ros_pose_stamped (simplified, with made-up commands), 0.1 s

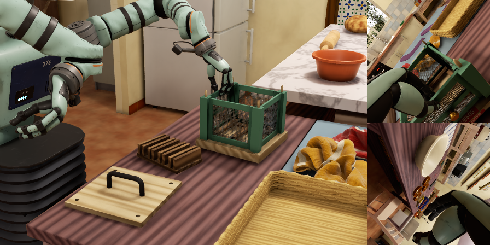R 474 -375 241, -49 -80 -34, 87 -48 -12, 33, tips 12 16 104, 18 62 105, 3 62 105. L 585 252 143, 2 3 -100, -99 13 -2, 1, tips 13 -32 104, 17 -46 106, 4 -46 105. Base. Camera 1099 -942 564, -43 82 -37, 89 47 0
right_pose: {position: {x: 0.4735, y: -0.3750, z: 0.2407}, orientation: {x: 0.686, y: 0.445, z: -0.520, w: 0.247}}
right_gripper: {position: 0.0328}
right_thumb: {thumb_x: 0.0124, thumb_y: 0.0165, thumb_z: 0.1045}
right_index: {index_x: 0.0175, index_y: 0.0619, index_z: 0.1052}
right_middle: {middle_x: 0.0034, middle_y: 0.0618, middle_z: 0.1055}
left_pose: {position: {x: 0.5854, y: 0.2522, z: 0.1431}, orientation: {x: -0.661, y: 0.750, z: 0.007, w: 0.019}}
left_gripper: {position: 0.0013}
left_thumb: {thumb_x: 0.0130, thumb_y: -0.0317, thumb_z: 0.1043}
left_index: {index_x: 0.0173, index_y: -0.0455, index_z: 0.1055}
left_middle: {middle_x: 0.0036, middle_y: -0.0457, middle_z: 0.1051}
base: {forward: 0.0000, left: 0.0000, turn_left: 0.000}

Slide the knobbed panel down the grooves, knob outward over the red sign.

right_pose: {position: {x: 0.4743, y: -0.3750, z: 0.2403}, orientation: {x: 0.686, y: 0.445, z: -0.521, w: 0.247}}
right_thumb: {thumb_x: 0.0128, thumb_y: 0.0168, thumb_z: 0.1045}
right_index: {index_x: 0.0182, index_y: 0.0614, index_z: 0.1052}
left_pose: {position: {x: 0.5861, y: 0.2522, z: 0.1425}, orientation: {x: -0.661, y: 0.750, z: 0.007, w: 0.018}}
left_gripper: {position: 0.0008}
left_thumb: {thumb_x: 0.0130, thumb_y: -0.0306, thumb_z: 0.1043}
left_index: {index_x: 0.0174, index_y: -0.0465, index_z: 0.1056}
left_middle: {middle_x: 0.0036, middle_y: -0.0467, middle_z: 0.1051}
base: {forward: 0.0000, left: -0.0001, turn_left: 0.000}
